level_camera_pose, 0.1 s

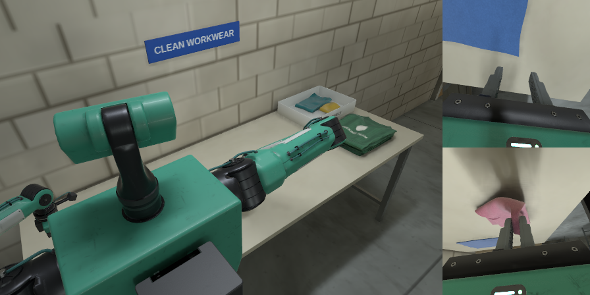R -14 932 899, -50 79 -35, 58 1 -81, 12. L -627 841 660, 1 100 -1, 57 -1 -82, 46. Base. Camera 1025, -3 58 81, 100 5 0
R497733475450579465558501419012 L343710415501600499557499418046 B500500500

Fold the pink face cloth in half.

R495727474448577463559501419009
